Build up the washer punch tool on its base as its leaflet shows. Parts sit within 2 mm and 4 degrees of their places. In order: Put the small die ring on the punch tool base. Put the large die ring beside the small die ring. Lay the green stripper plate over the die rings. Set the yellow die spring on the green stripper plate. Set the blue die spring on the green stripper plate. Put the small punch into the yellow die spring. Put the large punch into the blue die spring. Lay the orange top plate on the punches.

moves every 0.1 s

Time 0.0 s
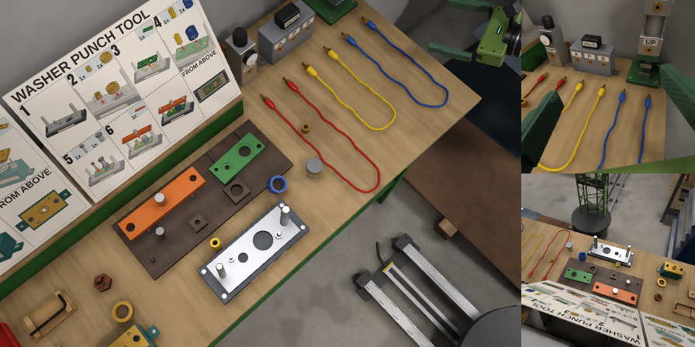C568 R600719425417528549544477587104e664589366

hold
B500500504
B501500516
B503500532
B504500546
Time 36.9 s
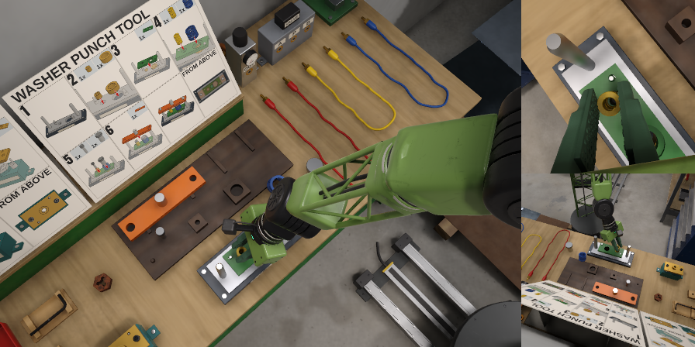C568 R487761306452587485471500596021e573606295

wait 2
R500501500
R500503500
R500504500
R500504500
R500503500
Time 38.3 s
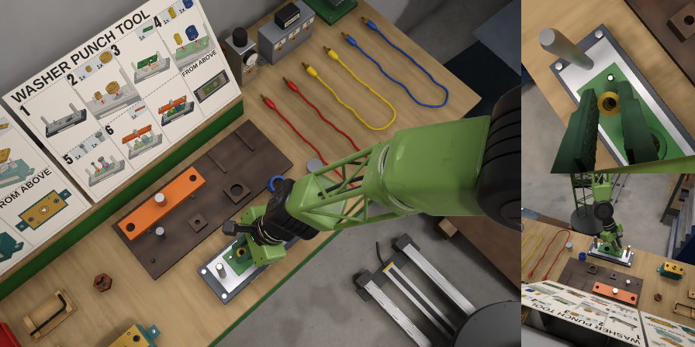C568 R487763306452586485471500596021e572608295

hold
hold
R500499500
hold
hold
hold
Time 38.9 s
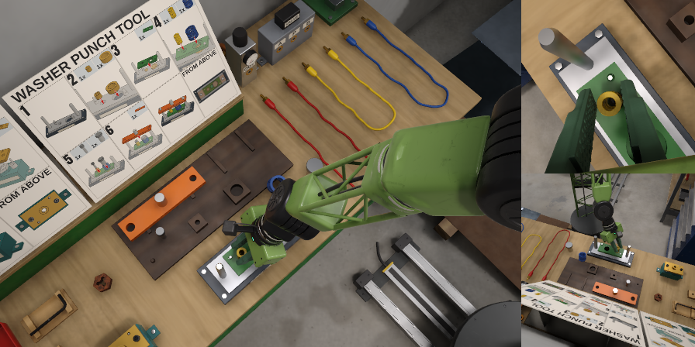C568 R487763306452587485471500596027e572608295

R500494500
R501486501
R507476505501498500500
R512470511502497500500
R518468523504494501500
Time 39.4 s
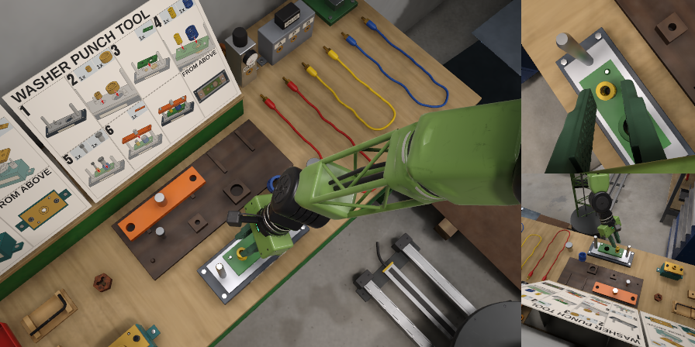C568 R491752309452587486467498594027e577601295

R522472534506491502528
R523477542507489502500
R522481545508487502500
R522489546509485503500
R522497546509485504500
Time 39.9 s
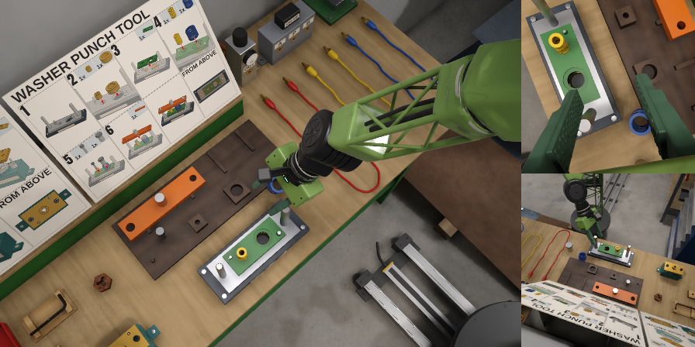C568 R502742330451586487448484584055e591592308

R519511541508487504500
R515524533507488504500
R510536523506489504500
R507540515505491504500
R504538508504493503500
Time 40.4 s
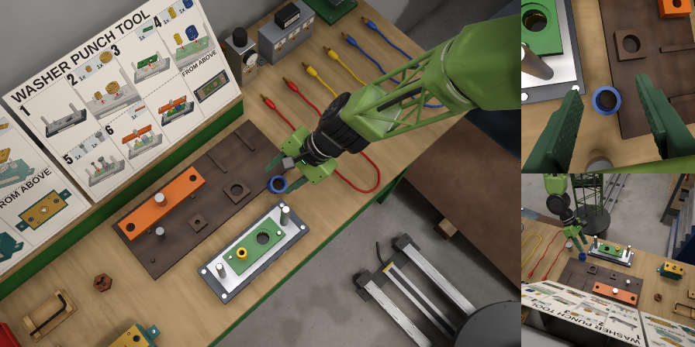C568 R509758347447584486432468567055e590602323

R502533504503495502500
R501524501
R500514500500499501500
R500505500
hold
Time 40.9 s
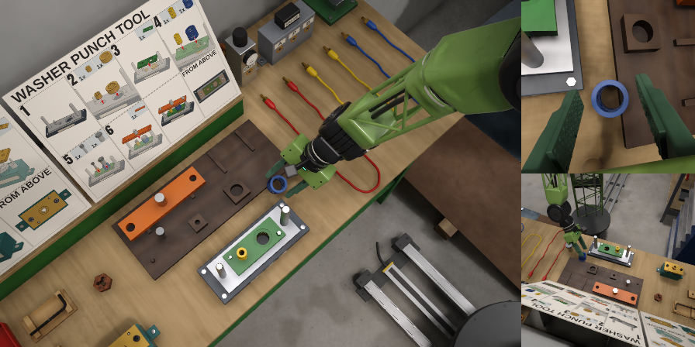C568 R510767348446583486431466563055e586611328

hold
R499504500
R499507501500500499500
R498511502
R498512502
R497513503
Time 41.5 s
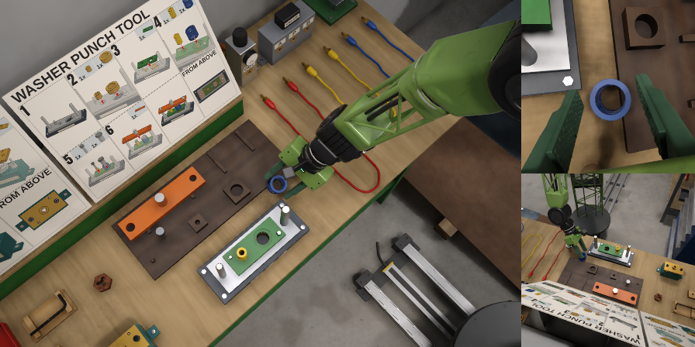C568 R509770348447583486430467563055e584614329

R497510503
R498508502
R499506501
R499503501
hold
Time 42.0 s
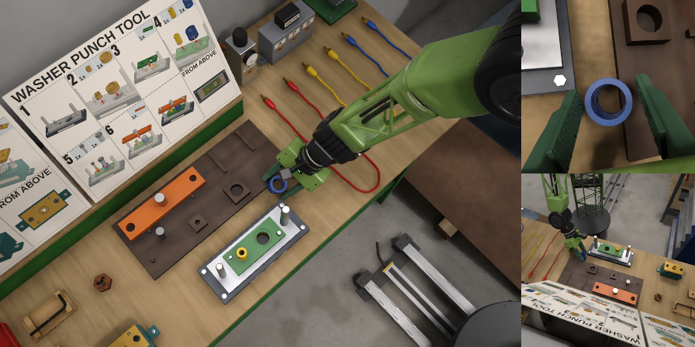C568 R508775349447583485430467563055e583618331

R500500500
R500500500500500499460
R500500500500500499460
R500500500500500500460
R500500500500500500460
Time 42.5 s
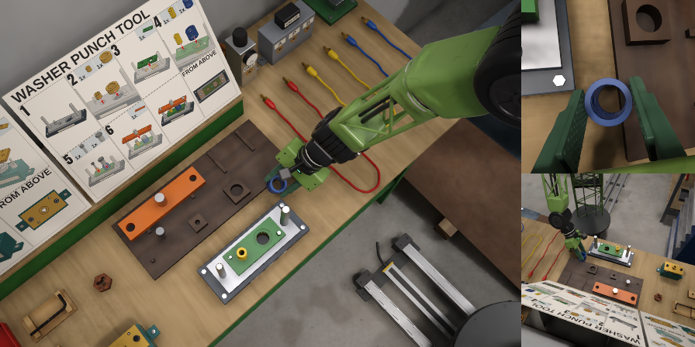C568 R508775349447584485430467563042e583618330

R500500500500500500490
R500500500500500500490
R500500500500500500490
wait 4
R500494500
R500485500500501500500
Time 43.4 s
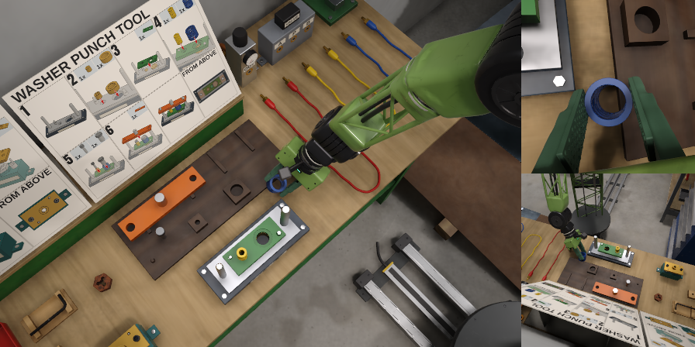C568 R508773350447584486430467564041e583617330

R500472498499503499500
R500461495498505498500
R498455490496507497500
R496455484495509496500
R493459477494511496500
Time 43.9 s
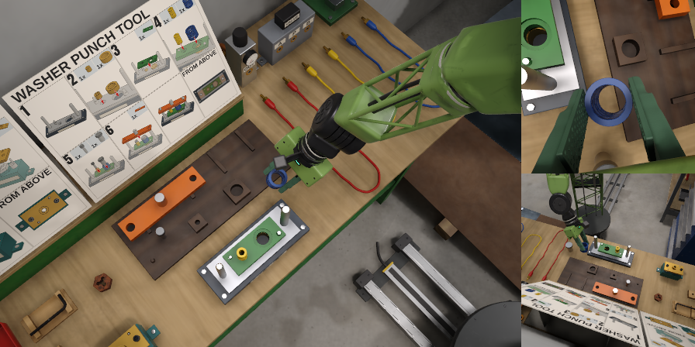C568 R507751344450586487438475574041e590601321

R492463471493512496500
R490470464492513496500
R488477459492514496500
R488492458492513497500
R489509461492512497500
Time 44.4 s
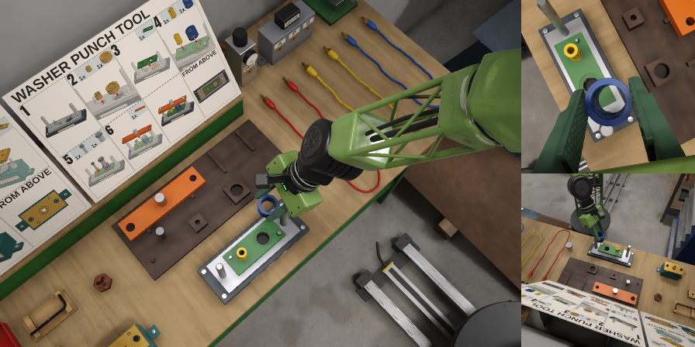C568 R501740323452587486457491590041e591590304

R491529472493511498500
R494541482494509499500
R497540491495507499500
R499533497497504499500
R501522499499502500500
